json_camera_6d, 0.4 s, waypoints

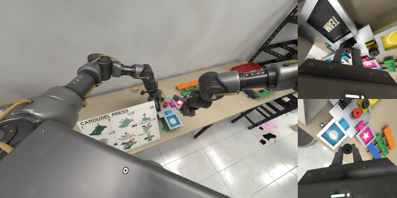R 210 66 618, -3 32 95, 14 -94 32, 27. L 69 51 750, 30 72 63, 51 -68 53, 27. Base. Head 20 52. Camera 730, 0 -62 -78
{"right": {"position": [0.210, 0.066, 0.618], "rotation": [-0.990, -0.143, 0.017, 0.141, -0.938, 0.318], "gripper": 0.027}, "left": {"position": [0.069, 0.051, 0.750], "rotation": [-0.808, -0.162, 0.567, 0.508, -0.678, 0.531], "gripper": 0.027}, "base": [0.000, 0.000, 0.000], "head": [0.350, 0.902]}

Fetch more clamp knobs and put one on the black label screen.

{"right": {"position": [0.210, 0.066, 0.618], "rotation": [-0.990, -0.143, 0.016, 0.141, -0.937, 0.318], "gripper": 0.000}, "left": {"position": [0.070, 0.051, 0.750], "rotation": [-0.811, -0.168, 0.561, 0.509, -0.675, 0.534], "gripper": 0.038}, "base": [0.000, 0.000, 0.000], "head": [0.348, 0.902]}
